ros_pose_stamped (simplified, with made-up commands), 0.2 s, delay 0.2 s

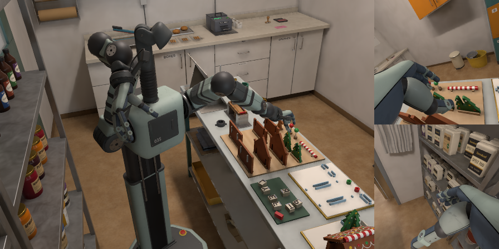R 483 -287 623, 60 29 -74, 26 -95 -16, 81, tips 13 -10 103, 18 89 104, 3 90 105, -11 90 102. L 382 535 213, 30 32 -90, 28 -93 -24, 27, tips 12 -12 104, 13 -67 106, 6 -36 62, -8 -33 55. Base. Camera 1103 -620 1048, -68 52 -53, 63 77 -6
right_pose: {position: {x: 0.4825, y: -0.2867, z: 0.6235}, orientation: {x: -0.929, y: -0.097, z: -0.336, w: 0.123}}
right_gripper: {position: 0.0806}
right_thumb: {thumb_x: 0.0125, thumb_y: -0.0103, thumb_z: 0.1033}
right_index: {index_x: 0.0178, index_y: 0.0890, index_z: 0.1043}
right_middle: {middle_x: 0.0033, middle_y: 0.0896, middle_z: 0.1053}
right_ring: {ring_x: -0.0106, ring_y: 0.0899, ring_z: 0.1022}
left_pose: {position: {x: 0.3817, y: 0.5352, z: 0.2131}, orientation: {x: -0.967, y: -0.118, z: -0.173, w: 0.146}}
left_gripper: {position: 0.0270}
left_thumb: {thumb_x: 0.0124, thumb_y: -0.0119, thumb_z: 0.1044}
left_index: {index_x: 0.0126, index_y: -0.0666, index_z: 0.1056}
left_middle: {middle_x: 0.0055, middle_y: -0.0363, middle_z: 0.0622}
left_ring: {ring_x: -0.0082, ring_y: -0.0334, ring_z: 0.0554}
base: {forward: 0.0000, left: 0.0000, turn_left: 0.000}

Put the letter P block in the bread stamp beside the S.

right_pose: {position: {x: 0.4821, y: -0.2859, z: 0.6238}, orientation: {x: -0.929, y: -0.098, z: -0.336, w: 0.123}}
left_pose: {position: {x: 0.4574, y: 0.4733, z: 0.1859}, orientation: {x: -0.987, y: -0.060, z: -0.119, w: 0.088}}
left_gripper: {position: 0.0273}
left_thumb: {thumb_x: 0.0125, thumb_y: -0.0116, thumb_z: 0.1044}
left_index: {index_x: 0.0126, index_y: -0.0668, index_z: 0.1056}
left_middle: {middle_x: 0.0055, middle_y: -0.0363, middle_z: 0.0623}
left_ring: {ring_x: -0.0082, ring_y: -0.0334, ring_z: 0.0555}
base: {forward: 0.0001, left: 0.0000, turn_left: 0.000}
